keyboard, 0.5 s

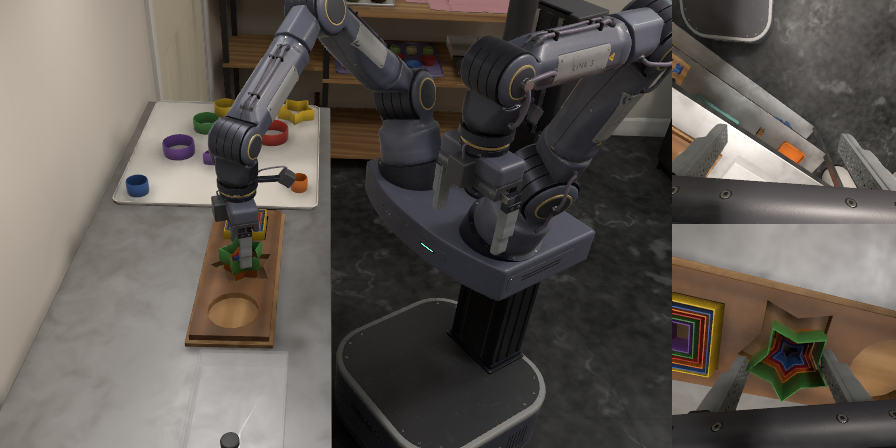R -141 772 956, 0 100 0, 32 0 -95, 71. L 208 542 747, 0 100 0, 54 0 -84, 110. Base. Camera 833, 3 60 80, 100 -4 0

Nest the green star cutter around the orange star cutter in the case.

R> a1 f18 x5
